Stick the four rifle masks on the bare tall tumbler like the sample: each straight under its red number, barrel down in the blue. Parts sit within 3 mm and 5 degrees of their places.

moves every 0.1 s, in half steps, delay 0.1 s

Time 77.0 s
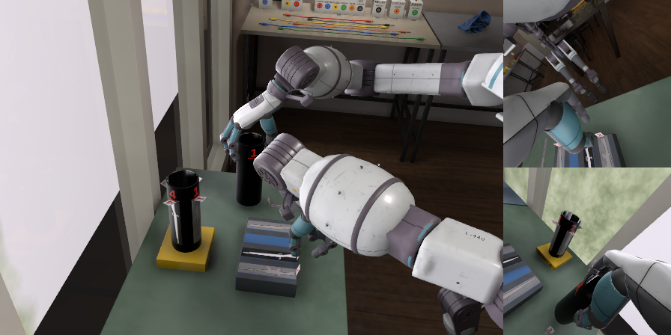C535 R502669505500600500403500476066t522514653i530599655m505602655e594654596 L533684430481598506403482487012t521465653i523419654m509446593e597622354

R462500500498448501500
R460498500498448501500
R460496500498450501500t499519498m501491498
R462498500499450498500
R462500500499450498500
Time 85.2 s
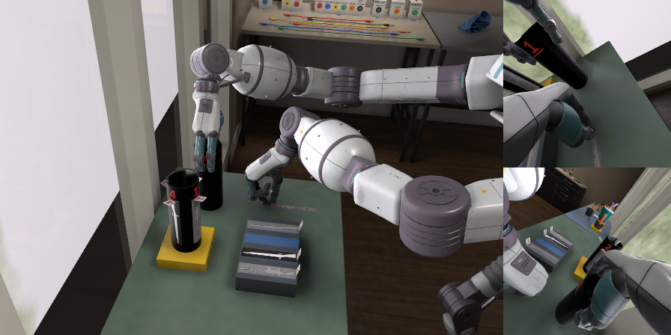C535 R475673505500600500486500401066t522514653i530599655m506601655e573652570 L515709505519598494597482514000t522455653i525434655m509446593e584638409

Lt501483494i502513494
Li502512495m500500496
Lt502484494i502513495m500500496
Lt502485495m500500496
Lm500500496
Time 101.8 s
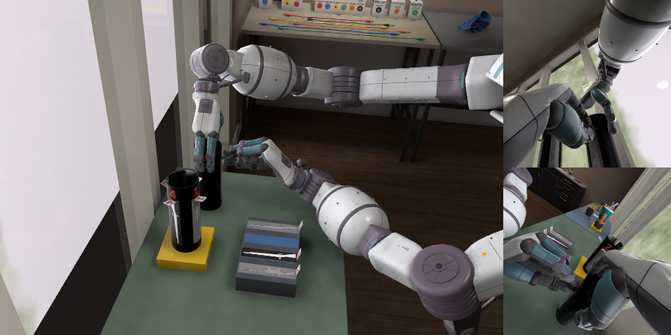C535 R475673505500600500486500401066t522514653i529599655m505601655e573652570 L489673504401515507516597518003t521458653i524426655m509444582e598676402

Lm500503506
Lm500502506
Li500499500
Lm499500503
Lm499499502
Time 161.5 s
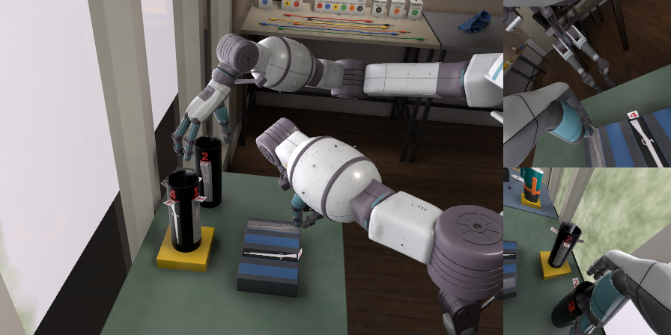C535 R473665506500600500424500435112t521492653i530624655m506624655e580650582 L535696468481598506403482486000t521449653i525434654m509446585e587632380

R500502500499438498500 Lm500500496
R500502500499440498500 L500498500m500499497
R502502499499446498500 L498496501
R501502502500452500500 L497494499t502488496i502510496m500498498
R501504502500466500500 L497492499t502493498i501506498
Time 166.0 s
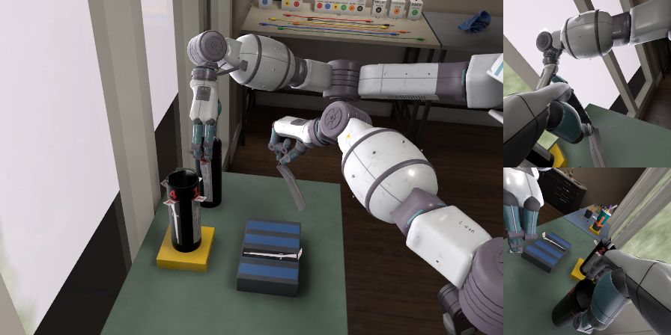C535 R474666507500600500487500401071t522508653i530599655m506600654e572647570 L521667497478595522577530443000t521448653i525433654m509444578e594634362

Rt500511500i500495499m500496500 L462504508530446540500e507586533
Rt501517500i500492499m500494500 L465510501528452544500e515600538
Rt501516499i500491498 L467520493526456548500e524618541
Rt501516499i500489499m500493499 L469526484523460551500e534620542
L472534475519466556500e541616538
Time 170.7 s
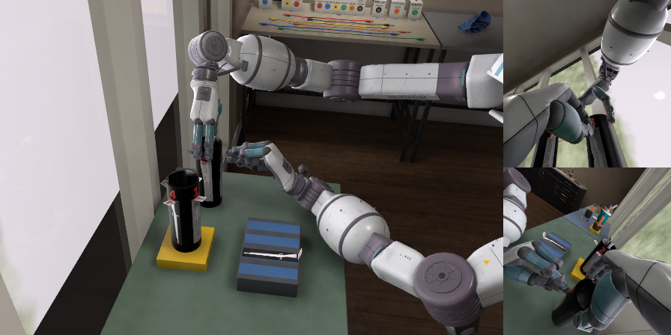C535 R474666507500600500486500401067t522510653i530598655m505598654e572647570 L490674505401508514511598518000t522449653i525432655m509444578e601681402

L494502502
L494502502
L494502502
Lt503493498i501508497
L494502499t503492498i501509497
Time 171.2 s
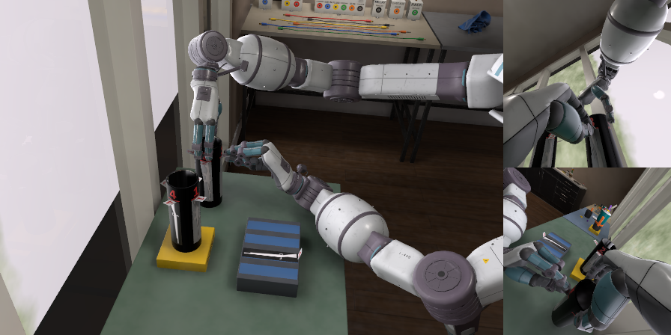C535 R474666507500600500486500401067t521510653i530598655m506598654e572647570 L489674506401509514511598517000t522448653i525432655m509444578e600680402

Lt503490497i501511496
Lt503489496i502512496
Lt503487495i502513495
Li502514495
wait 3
L496502500501500497500
L496502500500500496500
L497502499500500496500
Rt502517500 L497502499498500494500
L497502499498500494500
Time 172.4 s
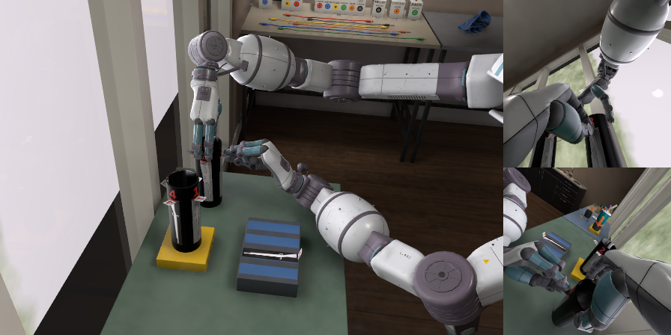C535 R474666507500600500486500401067t521510653i530598655m506598654e572647570 L489674506402511515513598517000t522448653i525433654m509444578e600680402

L497502499498500494500
L497502499498500494500
L497502499498500494500e497494495
L497502499500500496500e495494496
L497502499500500496500
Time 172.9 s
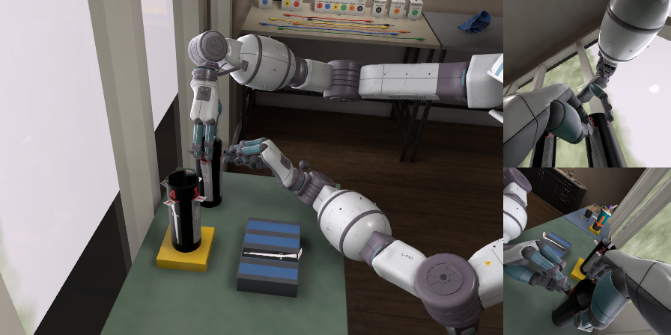C535 R474666507500600500486500401067t521510654i530598655m506598654e572647570 L489673506402516515518597516000t522448653i525433655m509444578e600680400

L497502499500500496500t503489496i502512495
L497502499500500496500t503487496i503514495
hold
Li502514495
hold
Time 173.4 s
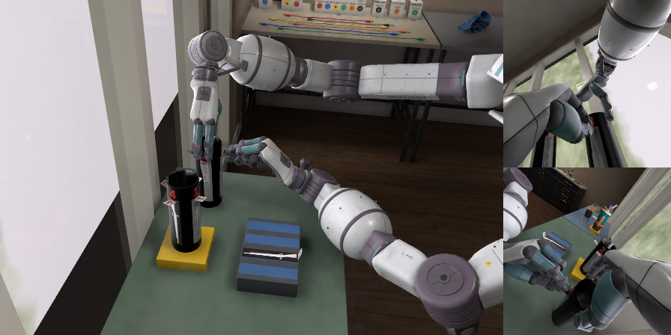C535 R474666507500600500486500401067t521510654i530598655m506598654e572647570 L489673506403519515522596516000t523448653i526432655m509444578e600679400

hold
L497502499
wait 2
Lt501494498i501507498
R500506500 Lt500499500i500501500
R500504500 Lt500501500i500499500
hold
R500502500 Lt500501500i500499500
Lt500501500
Lt500506500i499496500m500500501
Lt500511500i499491499m500500502
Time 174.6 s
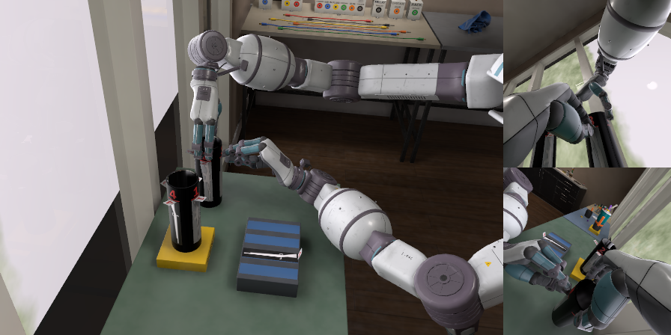C535 R474666507500600500486500401067t521510654i530598655m506598654e572647570 L489674506403519515522596516000t522450653i524430655m509444578e600679400

L503500501t500513500i498486499m500501505
L507500500t500510500i499491500m500502510
L515500498t500506500i500497500m500501506
L523500495m500502506
L530498495500500496500i500502500m500501504
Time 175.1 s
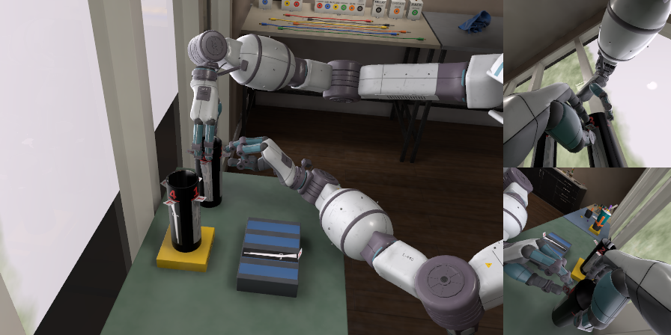C535 R474666507500600500487500401067t521510654i530598655m506598654e572647570 L490674506403519515522596516011t522463653i523418655m509446587e600680399

L536496496497502492500m499501504e507502474
L539488499495506482500m499500503e503492460
L539480501492512469500m500499502e498482452
R499502498500506500500 L535472506489520457500m500499502e489462443
R497502499500514500500 L529470505484524449500e488454444
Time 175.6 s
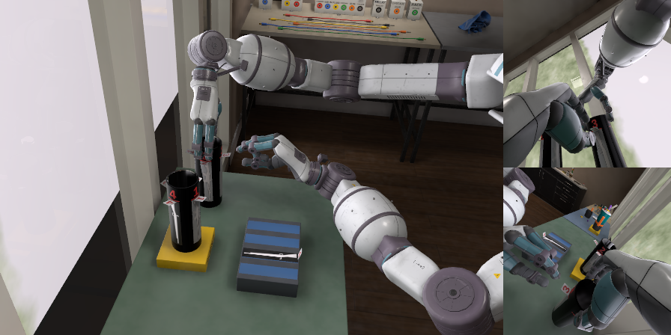C535 R474666507500600500487500401067t521510654i530598655m506598654e572647570 L500672505407533518535593512011t522464653i523419655m508447592e602680390

R497502499500528500500 L529470501480528446500e494466449
R498502501500538500500 L533476496479532449500e496468453
R498502501500548500500 L533480488477534453500e484434441
R497502499500556500500 L534486478475538457500e475392428
R496502500501560502500 L534494468474540460500e476370422
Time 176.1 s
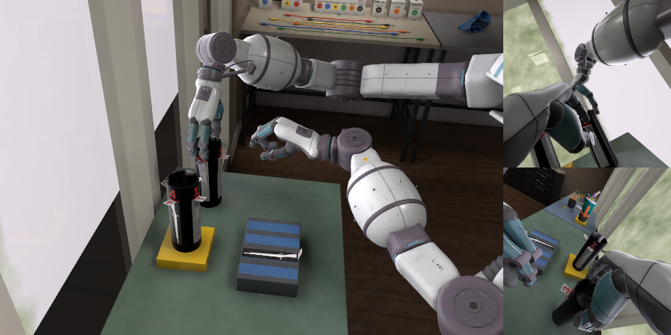C535 R473666507501600500461501408067t521510654i530598655m506598654e576649576 L509667505437572528571568484011t522464653i523419655m508446593e599668377

R496502500501560502500 L533500460475542464500
R497502499501558502500 L533504455474546467500
R497502499501556502500 L531508449474548471500
R497502502501556502500 L528510444475548476500e508414452
R497502502501558502500 L526516441474550478500e511442462
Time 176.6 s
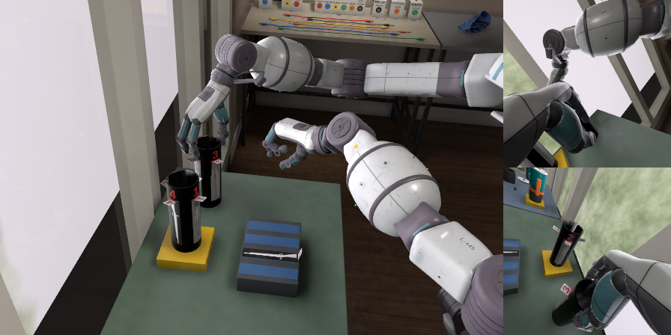C535 R473666507501600500420501440067t521510654i530598655m506598654e581650583 L520668496472593526572538442011t522464653i523419655m508446593e596636359

R496502500503560501500 L526520441475554483500e509454473
R496502500503560501500 L524518437475556487500
R497502499501556502500 L523522436476560492500
R498502501500550500500 L520524435478562495500
R498502501502538499500 L518526436479566497500
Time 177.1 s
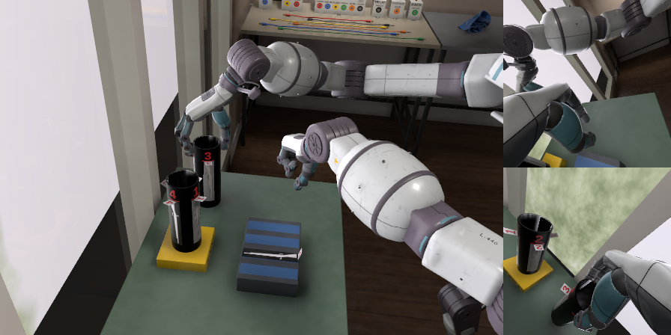C535 R472666507500600500401500489067t521510654i530598655m506598654e580651581 L529672480492599512537514408011t522464653i523419655m508446593e599626351

R497500499502526499500t503517499i499490499m500493498e490494488 L516524435480568499500
R497500499503514501500 L515524438481570500500
L512524440483572504500e488504522
L509524444484572505500e488500522
L505518445487572506500e486496526
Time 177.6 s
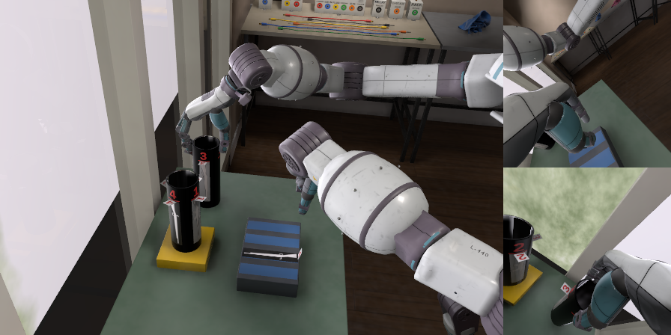C535 R471666507500600500400500510067t523510654i529598655m506598654e578650578 L534678464493600500476499403011t522464653i523419655m508446593e598631353

Rt500517499 L503518446487574506500e483496530
L503516448490574506500e484492527
L500518452490576506500e484482527
L499516453493576507500e485474524
Rt499517499 L495512458493570507500e490478518
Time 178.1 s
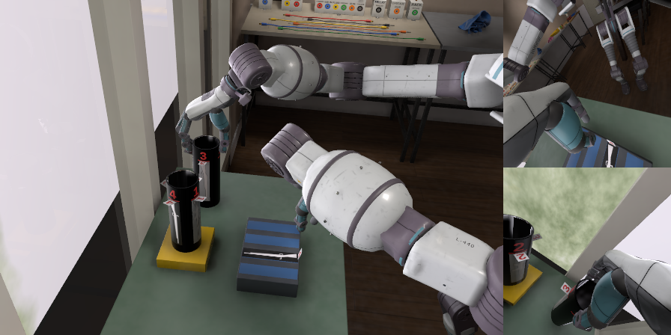C535 R471666507500600501400500510067t523510654i529598655m506598654e578650578 L536682451485599500421488439011t522464653i523419655m508446593e595629358

L495510463494560506500e493486514
R502502499 L497508473495544503500
L495508482495528503500
L495506489497514502500
hold
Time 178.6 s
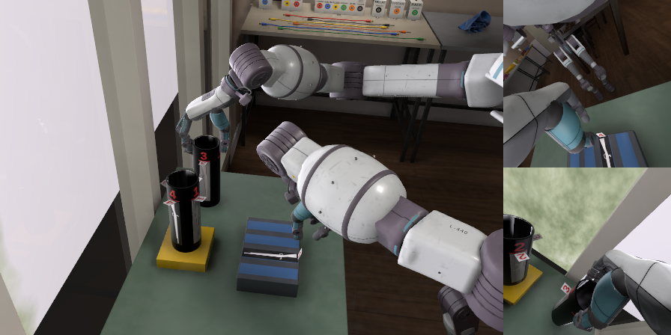C535 R472666507500600501400500510067t522510654i529598655m506598654e578650579 L535684443482598507403483483011t522464653i523419655m508446593e594626360

L499502498
hold
hold
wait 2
Rt500510499i500494499m501496499 L498508501500502500500t500498500i500502500
Rt500502500i500499500m500499500 L497518502t500495500i501504500
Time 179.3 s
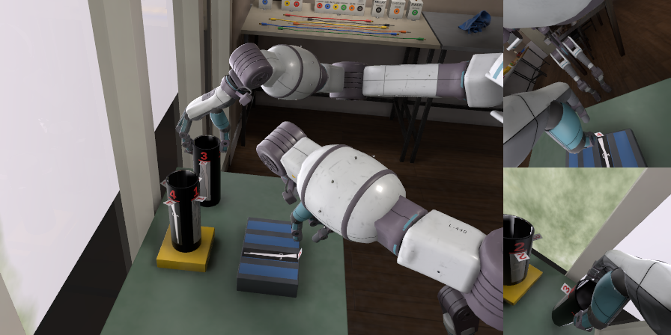C535 R472666507500600501400500510067t522510654i529598655m506598654e578650579 L535684443481598506403482485011t522464653i523419655m508446593e594626361

Rt500499500i500501500m500501500 L494534502
L492542503498500501500t500496500i501504500
Ri500501500m500501500 L491544504t500496500i500504500e498514508
Rt501500500i500501500m500501500 L491538504t500496500i500504500
Rt501497500i500505500m500504500 L494526502t499496500i500504500
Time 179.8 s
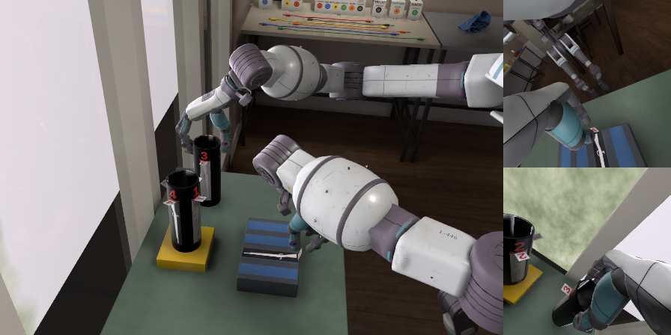C535 R472666507500600501400500510071t521508653i530600655m506600654e578650579 L533693443481598506403482486002t522458653i524425655m508446593e593630363

R500498500t500492500i500511500m500512500 L498516501t499496500i500504500
Rt500490500i500514500m500516500 Lt499496500i500504500
Rt499489500i500513500m500514500 Lt500496500i500504500
R501500502500494500500t500490500i500512500m500511500 Lt500496500i500505500
R501498502499486498500t500491499i500509500m500509500 Lt500496500i500505500
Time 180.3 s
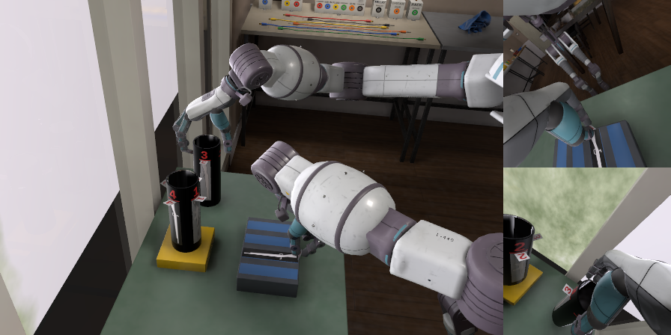C535 R472666507500600501400500509099t521496654i530615655m505616654e578650579 L532696444481598506403482486000t521453653i524431655m508446593e593632364

R502496503499472498500t500495499i500507500 Lt500498499i500502499m500500499
R504494502497460499500t500499500i500503500 Lt501494497i501505497m500500497
R505496504498450501500t500501500 Lt502489496i502510496m500501496
R504498502497444499500t500502500 Lt502488496i502510496m500500496
R502498503497440499500t500502500 Lm500500496
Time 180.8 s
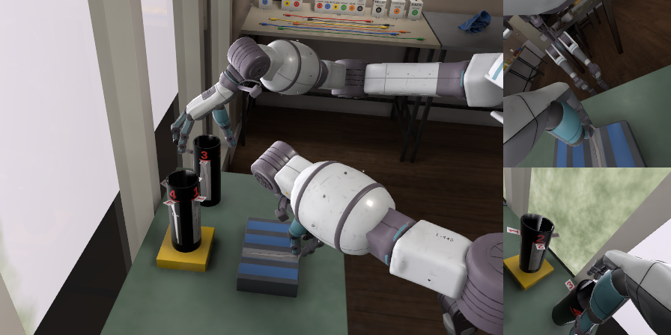C535 R473665508500600501403501476114t521490653i530624655m505624654e580650583 L532696444481598506403482486000t521451653i525435654m508446590e593632364

R500498500497440499500 Lt502487496i502510496m500500496
R502498499497440499500t500499500 Lm500500496
R502498499497440499500t500501500 Li501511496m500500496
R501498502497440499500t500499500 Lt501486495m500500496
R501502502499440498500t500501500e480490477 Lt502487495m500500496
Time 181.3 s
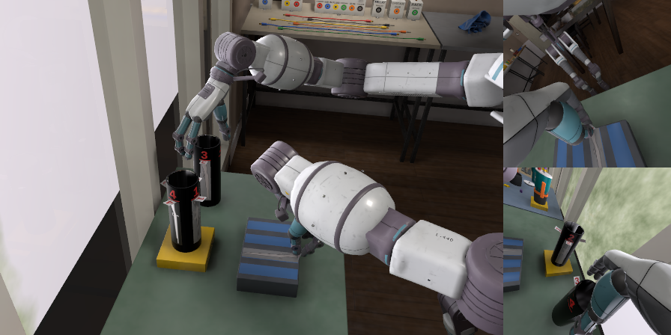C535 R473665508500600500429500429111t521492653i530624655m505624654e580650583 L532696444481598506403482486000t521450653i525435654m508446584e593632364

R500502500499440498500t500499500 L500498500
R502502499499440498500 Lm500499497
R502504499500446500500 L498496501
R500504500500454500500 L496494500
R500502500500468500500t500501500 L496492500
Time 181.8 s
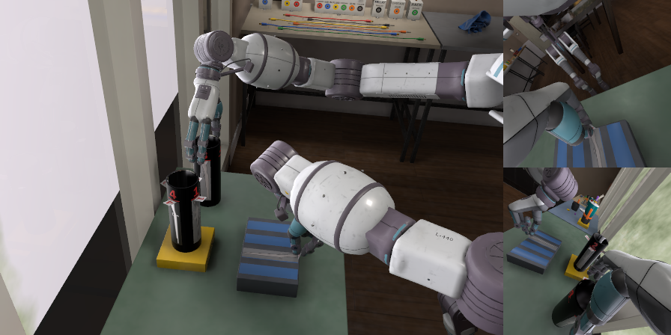C535 R473666508500600500474500404112t521491653i530624655m505624654e574648575 L532696444481598506403482486000t521450652i525434654m509445579e593632364

R500502500499480498500 L498492501
L498492501
R500500500502496499500 L498490501
L498486501
L498484501
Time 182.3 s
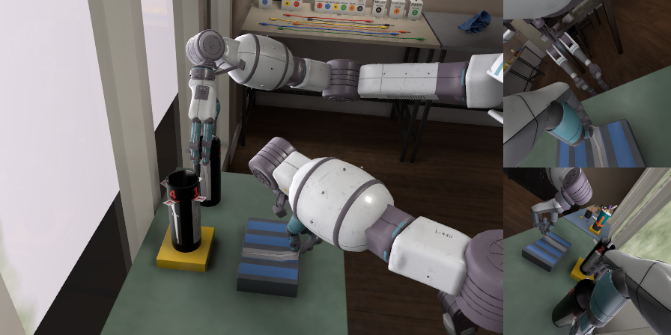C535 R473666508500600500487500401111t521492653i530624655m505624654e571646570 L531694444481598506403482486000t521451653i525435654m509445579e593631364

R501500502500502500500 L500480500
L500474500
R503498501 L500464500
L503458501i501508497m500499500e497474499
L503460501t503482494
